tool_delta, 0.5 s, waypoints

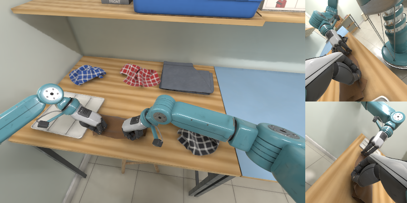R -73 517 258, 0 100 0, -98 0 22, 0, tips 15 46 121, 21 54 124, 4 56 124. L -231 515 286, 0 100 0, -99 0 11, 0, tips 15 -47 122, 21 -54 125, 5 -53 124. Base. Head 9 49. Camera 1323, 0 75 66, 100 0 0

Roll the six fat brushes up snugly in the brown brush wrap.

R493500479499500500500t502512495i499491496m500495498 L495501479500500498500t500504503i500503501m500502501 B499500500
